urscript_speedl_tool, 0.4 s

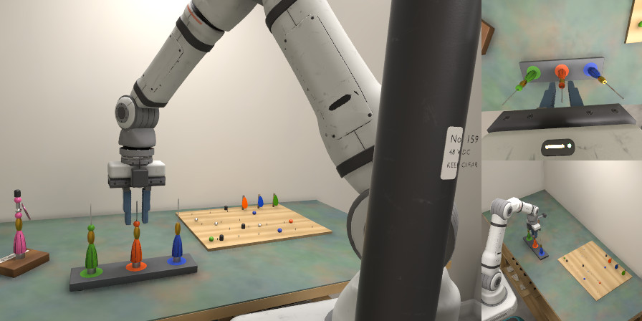R -211 244 699, 0 100 0, 90 0 43, 24. Base. Camera 376, 1 15 99, 100 -6 0

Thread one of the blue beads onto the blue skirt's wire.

speedl(in_tool([0.016, 0.025, -0.187, 0.00, 0.00, 0.00]), a=5)
rq_move(199)
set_base([0.000, 0.000, 0.000])
